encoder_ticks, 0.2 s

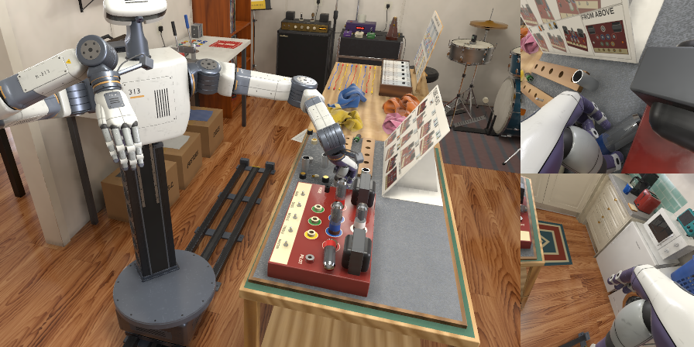R joints 107 45 -72 110 78 -98 62, 524 -166 337, 0 0 -100, 100 0 0, 96, tips 15 -12 123, 21 106 124, 4 106 125, -13 107 122, -28 104 102. L joints 69 64 -75 87 58 -103 120, 525 493 33, -2 -15 -99, 17 -98 14, 21, tips 15 -22 124, 15 -72 126, 6 -44 74, -10 -40 67, -21 -39 60. Torso joints 702. Base. Camera 1399 -341 788, -74 44 -51, 50 86 2
3262,2563,1227,3305,2933,936,2755,96,15,-12,123,21,106,124,4,106,125,-13,107,122,-28,104,102,2835,2772,1195,3039,2703,877,3409,21,15,-22,124,15,-72,126,6,-44,74,-10,-40,67,-21,-39,60,702,0,0,2048

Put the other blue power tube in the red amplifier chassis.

3262,2563,1227,3305,2933,935,2755,96,15,-12,123,21,106,124,4,106,125,-13,107,122,-28,104,102,2835,2773,1196,3039,2703,877,3409,16,15,-27,124,15,-66,125,6,-44,74,-9,-40,66,-21,-39,60,702,0,0,2048
